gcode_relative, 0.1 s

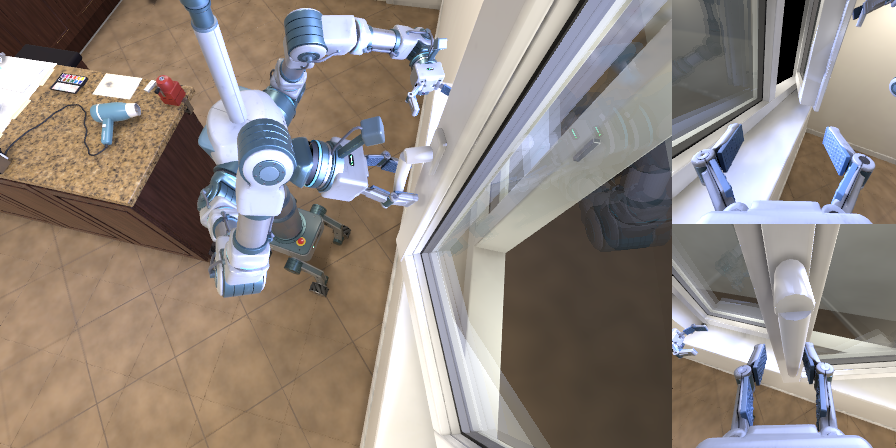R 519 -224 1482, 77 39 -50, 44 -90 -3, 46. L 535 122 1286, 48 -87 -9, -87 -49 9, 96. Base. Camera 531 -496 1920, -18 36 -92, 93 36 -4

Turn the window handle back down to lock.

T1 G91 G1 X-8.2 Y-4.4 Z6.0 A-0.1 B-0.3 C-0.3 S84.8
